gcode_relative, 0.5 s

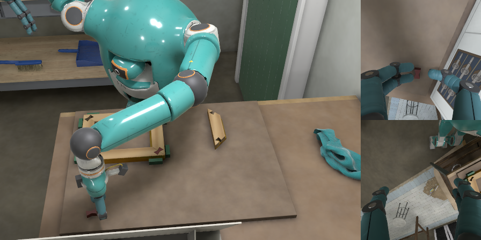R 291 -330 270, 0 0 -100, 0 100 0, 126, tips 0 -75 146, 12 74 147, -12 74 147. L 655 185 51, 0 0 -100, 74 67 0, 25, tips 0 22 130, 12 -20 131, -12 -21 131. Base. Camera 1155 629 950, -67 -29 -68, -40 92 0

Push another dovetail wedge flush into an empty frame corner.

T2 G91 G1 X0.0 Y0.0 Z0.0 A0.0 B0.0 C0.0 S25.2
M100 (base) 0.0 2.9 -2.0
